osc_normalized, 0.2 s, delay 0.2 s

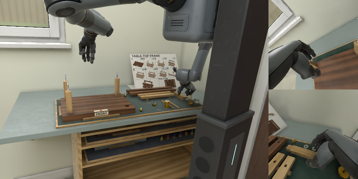R 327 -310 58, 52 -15 -84, -28 -96 0, 44, tips 17 16 123, 26 77 125, 6 77 125, -13 40 66. L 516 262 282, -1 0 -100, -100 0 1, 44, tips 17 -16 124, 26 -77 124, 6 -77 124, -13 -40 66. Base. Camera -419 670 432, 76 -58 -29, -60 -80 4

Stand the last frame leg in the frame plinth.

[0.001, -0.002, -0.029, 0.000, 0.000, 0.000, 0.08, 0.000, 0.000, 0.000, 0.000, 0.000, 0.000, 0.000, 0.000, 0.000, 0.000, 0.000, 0.000, 0.000, 0.000, 0.000, 0.000, 0.000, 0.000, 0.08, 0.000, 0.000, 0.000, 0.000, 0.000, 0.000, 0.000, 0.000, 0.000, 0.000, 0.000, 0.000, 0.000, 0.000, 0.000]
